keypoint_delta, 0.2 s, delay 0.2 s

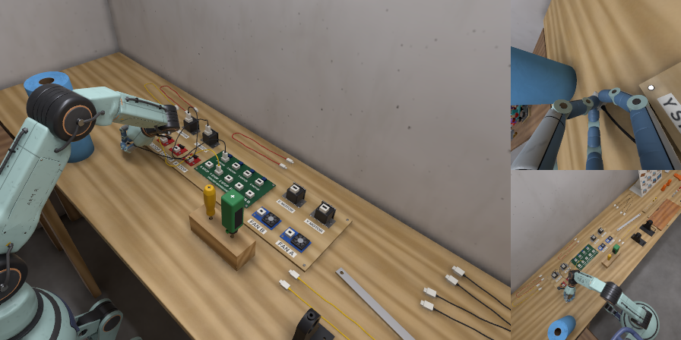R -427 774 949, -72 62 32, 59 78 -21, 5, tips 0 -3 144, 15 4 145, -14 4 145. Base. Camera 1679, 3 69 73, 100 -4 0

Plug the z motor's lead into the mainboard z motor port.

R543436483535530515536516523t500507496i478494488m522493487 B500500500
